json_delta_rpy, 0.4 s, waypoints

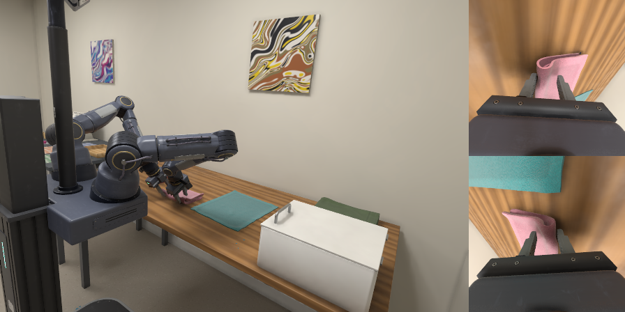R 443 -95 40, 49 17 -85, -87 1 -50, 42. L 447 21 39, 49 -18 -85, 87 -2 50, 42. Base. Camera -431 -942 550, 82 52 -23, 55 -83 8

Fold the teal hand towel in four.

{"right": {"position": {"x": -7.1, "y": -0.2, "z": 14.7}, "rotation": {"roll": -0.2, "pitch": 0.5, "yaw": 0.0}}, "left": {"position": {"x": -7.1, "y": 0.1, "z": 15.0}, "rotation": {"roll": 0.3, "pitch": 0.7, "yaw": 0.0}}, "base": {"forward": 0.2, "left": 0.1, "turn_left": 0.0}}
